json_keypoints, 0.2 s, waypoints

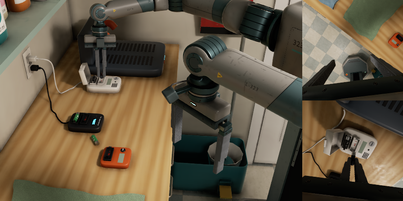R 384 -769 94, 17 20 -97, -85 52 -5, 13. L 576 -26 279, 0 0 -100, 0 -100 0, 128. Camera 1067 396 867, -52 -64 -57, -77 64 0
{"right": {"points": [363.3, -792.7, 209.7, 398.1, -777.8, 94.7, 370.1, -760.8, 93.1]}, "left": {"points": [576.2, -26.3, 399.3, 576.1, -100.1, 279.2, 575.9, 47.9, 279.4]}}

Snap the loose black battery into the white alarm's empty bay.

{"right": {"points": [352.0, -821.7, 200.4, 381.7, -804.7, 85.0, 366.5, -791.1, 84.9]}, "left": {"points": [576.1, -26.4, 399.5, 576.1, -100.3, 279.4, 575.8, 47.7, 279.5]}}
